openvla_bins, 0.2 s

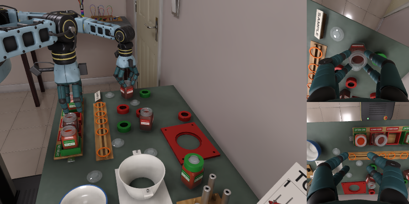R -239 5 672, -2 86 51, -23 -50 84, 41, tips 19 -29 131, 19 29 131, -19 29 131, -19 -29 131. L -124 -94 1057, -2 86 51, 80 -29 52, 28, tips 19 21 132, 19 -23 131, -19 -21 132, -19 20 132. Base. Camera 538, 2 -86 -51

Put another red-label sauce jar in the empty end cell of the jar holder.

128 128 128 128 128 128 94 128 128 128 128 128 128 128 128 128 128 128 128 128 128 128 128 128 128 23 128 120 124 128 140 123 128 139 122 128 116 122 128 128 128
